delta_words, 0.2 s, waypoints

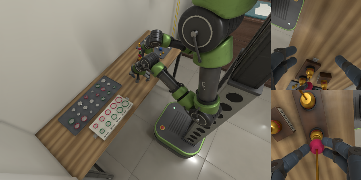R 30 707 738, 0 100 0, 72 0 -69, 21, tips 0 -19 146, 12 19 146, -12 19 146. L -20 694 574, 6 96 27, -97 0 24, 71, tips 0 45 145, 12 -43 146, -12 -43 147. Base. Camera 1629, -7 82 56, 100 8 0

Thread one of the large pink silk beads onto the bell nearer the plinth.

R down 8 away 1 tipaway 0 open 2t500499500i500502500m500501500 L right 0 open 1t500500500i500500500m500500500 B500500500
